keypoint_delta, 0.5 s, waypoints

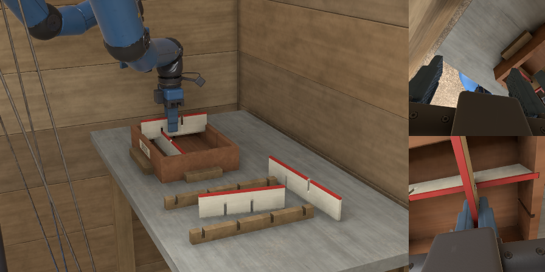R -106 526 1539, -1 100 0, -37 0 93, 10. L -224 384 1723, 0 100 0, 79 0 -62, 94. Base. Camera 601, -1 34 94, 100 2 0

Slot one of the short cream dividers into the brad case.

R500535499496500510503500492 L500500500 B500500500
